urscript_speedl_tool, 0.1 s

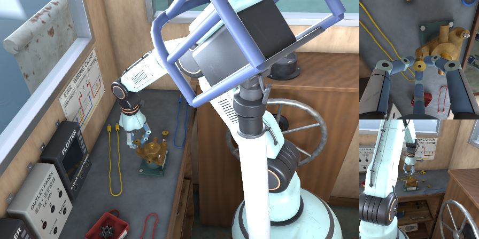R -211 893 910, 0 100 -1, 70 -1 -72, 22, tips 0 -19 146, 17 10 146, -16 9 146. Base. Camera 1010, -4 66 75, 100 5 0

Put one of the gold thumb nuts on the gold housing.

speedl(in_tool([0.000, -0.006, 0.017, 0.00, 0.00, 0.00]), a=5)
rq_move(244)
set_thumb([0.000, 0.000, 0.000])
set_index([0.000, 0.000, 0.000])
set_middle([0.000, 0.000, 0.000])
set_base([0.000, 0.000, 0.00])
